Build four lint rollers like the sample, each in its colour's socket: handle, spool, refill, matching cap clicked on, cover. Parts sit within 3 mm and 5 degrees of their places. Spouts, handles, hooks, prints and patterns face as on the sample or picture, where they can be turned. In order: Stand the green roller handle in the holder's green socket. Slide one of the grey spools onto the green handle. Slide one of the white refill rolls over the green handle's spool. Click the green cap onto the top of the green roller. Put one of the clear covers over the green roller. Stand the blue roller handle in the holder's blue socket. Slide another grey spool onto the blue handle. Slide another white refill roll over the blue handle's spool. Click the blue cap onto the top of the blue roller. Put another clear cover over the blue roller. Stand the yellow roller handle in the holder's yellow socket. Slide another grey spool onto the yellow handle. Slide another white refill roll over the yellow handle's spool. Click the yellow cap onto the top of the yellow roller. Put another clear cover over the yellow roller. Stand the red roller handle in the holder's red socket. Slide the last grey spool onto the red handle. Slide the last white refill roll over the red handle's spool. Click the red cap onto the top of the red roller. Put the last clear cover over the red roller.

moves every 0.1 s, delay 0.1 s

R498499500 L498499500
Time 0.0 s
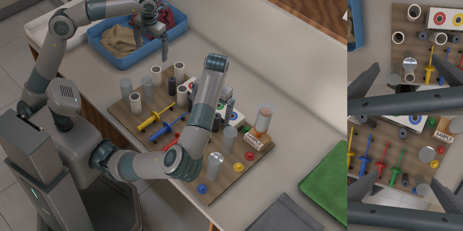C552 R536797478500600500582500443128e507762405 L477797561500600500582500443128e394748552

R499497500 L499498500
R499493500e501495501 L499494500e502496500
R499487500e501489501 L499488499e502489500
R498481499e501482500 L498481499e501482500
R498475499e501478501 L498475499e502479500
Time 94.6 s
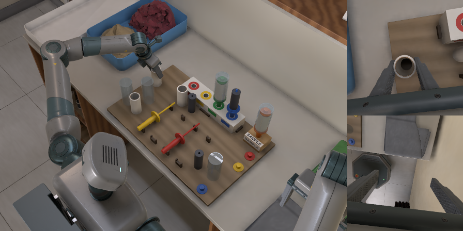C552 R587747353500600500568500427128e544712287 L481843575525594523568500426045e383772533

L506460492
L512451483
L519449474
L525452467e521474499
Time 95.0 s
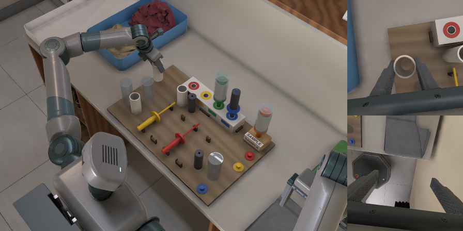C552 R587747353500600500568500427128e544712287 L484829572525594523568500426045e384768533

L528455462e525471498
L530459460
L531461458
L532462459
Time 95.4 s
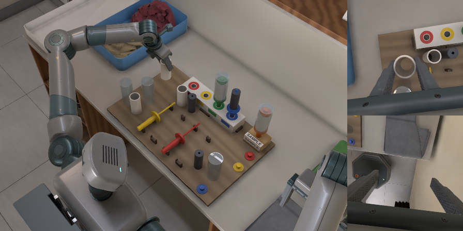C552 R587747352500600500568500427128e544712287 L494813559525594523568500427045e392759532

L533462460
L535463462e538471492
L538463463e541470490
L540463466e544471488
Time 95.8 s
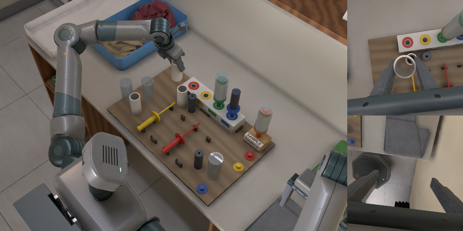C552 R587747352500600500568500427128e544712287 L507800545525594523568500427045e404749530

L541463468e546473486
L543464470e548475484
L544464472e549476481
L546464474
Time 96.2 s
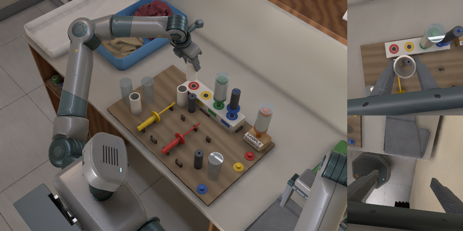C552 R587747352500600500568500427128e544712287 L523787534525594523568500427045e420739525

L547464476
L549466478
L550468479
L552474479
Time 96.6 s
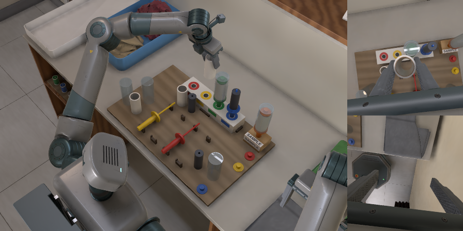C552 R587747352500600500568500427128e544712287 L540774525525594523568500427045e439731517

L554480479
L549497481e551500470
L542513484
L528528489
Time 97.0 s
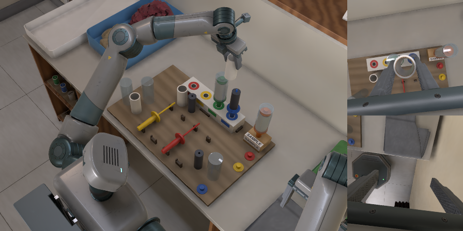C552 R588748352500600500568500427128e544712287 L560770518524594523568500427045e459729506

L516536494
L506532498
L501524500
L499512500
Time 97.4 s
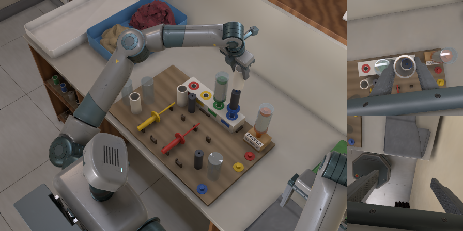C552 R587747352500600500568500427128e544712287 L566781516525594523568500427045e466734505

L498505499
hold
hold
hold
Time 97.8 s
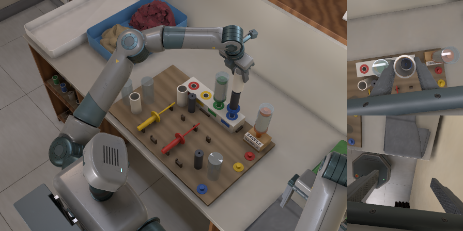C552 R587747352499600500568500427128e544712286 L566784516525594523568500426045e465735506

hold
hold
L498499501
L497499501
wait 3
